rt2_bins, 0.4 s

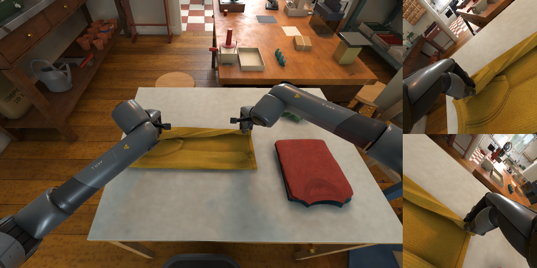R 602 -168 784, 0 0 -100, 100 -1 0, 0, tips 15 35 125, 24 50 125, 6 51 125, -13 48 121. L 555 162 813, -1 0 -100, -100 1 1, 0, tips 16 -38 125, 24 -52 125, 6 -52 125, -13 -47 121. Base. Head 0 52. Camera 125 0 1354, 62 0 -79, 0 -100 0

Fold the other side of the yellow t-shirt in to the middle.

0 122 128 123 128 128 128 255 128 128 128 128 128 128 128 128 128 128 128 128 112 128 109 128 128 128 254 128 128 128 128 128 128 128 128 128 128 128 128 128 128 128 128 128
